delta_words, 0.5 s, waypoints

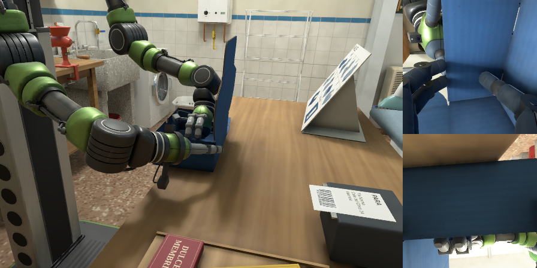R -38 288 643, 19 38 91, -98 2 19, 126, tips 0 -90 135, 12 84 140, -12 86 138. L -9 290 653, -16 22 -96, 8 97 21, 38, tips 0 20 144, 12 -36 147, -12 -34 147. Base. Camera 1206, 1 37 93, 100 -3 0

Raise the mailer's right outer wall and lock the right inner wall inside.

R down 1 away 3 tipaway 0t500509505i500489505m500495503 L left 2 down 9 near 2 tipaway 2 close 15t500500501i500514499m500514498 B500500500
